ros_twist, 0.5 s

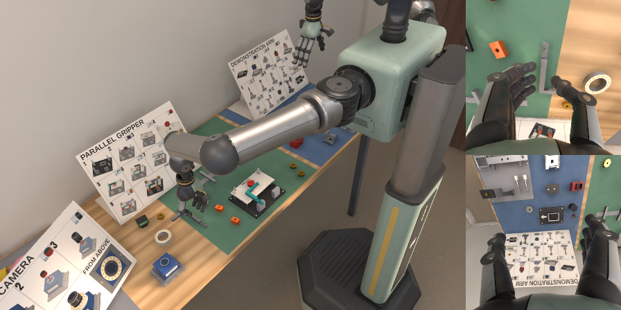R 447 -187 343, 0 0 -100, 0 100 0, 126, tips 0 -75 145, 23 74 147, 0 74 147, -23 74 147. L 421 531 61, -1 0 -100, -2 100 0, 24, tips 0 22 145, 23 -20 147, 0 -20 147, -23 -20 147. Base. Camera -354 990 1098, 56 -49 -67, -71 -69 -9

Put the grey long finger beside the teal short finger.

right_twist: {linear: {x: 0.000, y: 0.000, z: 0.000}, angular: {x: 0.00, y: 0.00, z: 0.00}}
right_gripper: {position: 0.126}
right_thumb: {thumb_x: 0.000, thumb_y: 0.000, thumb_z: 0.000}
right_index: {index_x: 0.000, index_y: 0.000, index_z: 0.000}
right_middle: {middle_x: 0.000, middle_y: 0.000, middle_z: 0.000}
right_ring: {ring_x: 0.000, ring_y: 0.000, ring_z: 0.000}
left_twist: {linear: {x: 0.004, y: -0.002, z: -0.076}, angular: {x: 0.00, y: 0.00, z: -0.02}}
left_gripper: {position: 0.024}
left_thumb: {thumb_x: 0.000, thumb_y: 0.000, thumb_z: 0.000}
left_index: {index_x: 0.000, index_y: 0.000, index_z: 0.000}
left_middle: {middle_x: 0.000, middle_y: 0.000, middle_z: 0.000}
left_ring: {ring_x: 0.000, ring_y: 0.000, ring_z: 0.000}
cmd_vel: {linear: {x: 0.000, y: 0.000}, angular: {z: 0.000}}
